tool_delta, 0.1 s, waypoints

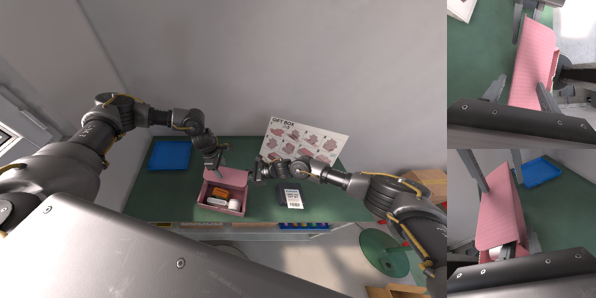R 95 667 367, -77 62 19, 24 0 97, 22. L -8 618 374, 33 94 -8, -24 0 -97, 63. Base. Camera 1625, 0 78 63, 100 0 0

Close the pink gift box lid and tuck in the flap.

R482497461500487500478 L499500501500500500501 B500500500
